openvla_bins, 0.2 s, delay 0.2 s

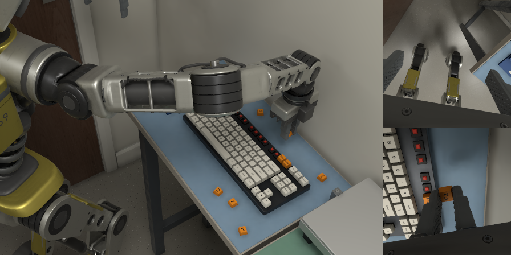R 236 10 1258, 0 67 74, 77 -47 43, 17. L -230 -326 1385, 0 66 75, 87 37 -33, 110. Base. Camera 1025, 0 -66 -75

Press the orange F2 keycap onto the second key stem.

111 116 136 127 179 187 16 128 128 128 128 128 128 255 128 128 128
